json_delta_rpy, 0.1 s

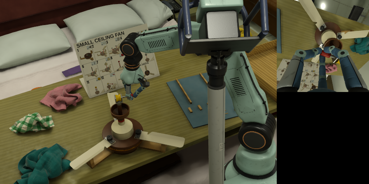R 380 322 278, 2 7 -100, 26 96 7, 10, tips 0 -11 144, 11 5 146, -14 6 146. Base. Camera -707 728 1290, 70 -28 -65, -42 -91 -6

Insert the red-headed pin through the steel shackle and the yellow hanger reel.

{"arm": {"position": {"x": 0.6, "y": 3.0, "z": 0.0}, "grip": 0.00}}
